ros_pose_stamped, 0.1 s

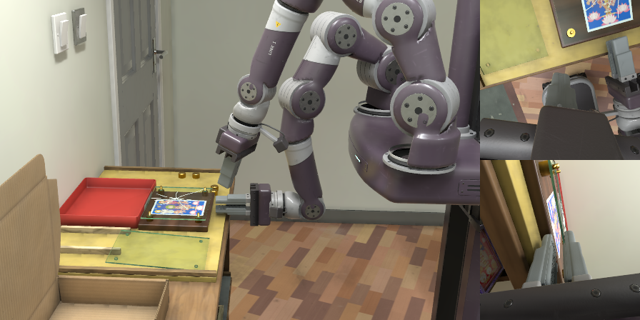R 446 -117 38, 100 5 -1, 1 1 100, 14. L 426 14 150, 28 -13 -95, -43 -90 0, 0. Base. Camera 358 1248 613, 3 -95 -32, -100 -4 1
right_pose: {position: {x: 0.4461, y: -0.1165, z: 0.0378}, orientation: {x: 0.488, y: 0.516, z: 0.508, w: 0.488}}
right_gripper: {position: 0.0140}
left_pose: {position: {x: 0.4261, y: 0.0142, z: 0.1500}, orientation: {x: 0.962, y: -0.220, z: 0.155, w: 0.034}}
left_gripper: {position: 0.0000}
base: {forward: 0.0000, left: 0.0000, turn_left: 0.000}

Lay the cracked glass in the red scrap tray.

right_pose: {position: {x: 0.4459, y: -0.1147, z: 0.0449}, orientation: {x: 0.488, y: 0.516, z: 0.507, w: 0.488}}
left_pose: {position: {x: 0.4263, y: 0.0141, z: 0.1499}, orientation: {x: 0.962, y: -0.220, z: 0.155, w: 0.034}}
left_gripper: {position: 0.0003}
